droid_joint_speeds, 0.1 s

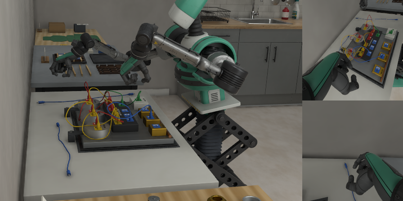R joints 60 43 -34 97 33 -84 64, 648 -260 135, 18 21 -96, 86 -51 5, 12, tips 18 28 107, 17 66 108, 7 44 74, -10 40 66, -21 39 59. L joints 91 84 -55 97 119 -100 -10, 401 368 261, -42 -13 -90, -73 63 25, 12, tips 17 -28 106, 18 -66 107, 7 -44 74, -10 -40 66, -21 -39 60. Torso joints 195. Base. Camera 763 1915 680, -24 -93 -29, -97 24 4

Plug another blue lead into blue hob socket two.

[0.06, -0.60, -0.09, -0.73, -1.03, -0.12, 1.41, 0.88, 0.000, 0.000, 0.000, 0.000, 0.000, 0.000, 0.000, 0.000, 0.000, 0.000, 0.000, 0.000, 0.000, 0.000, 0.000, 0.00, 0.00, 0.00, -0.01, 0.00, 0.00, 0.00, 0.88, 0.000, 0.000, 0.000, 0.000, 0.000, 0.000, 0.000, 0.000, 0.000, 0.000, 0.000, 0.000, 0.000, 0.000, 0.000, 0.000, 0.000, 0.000, 0.00]
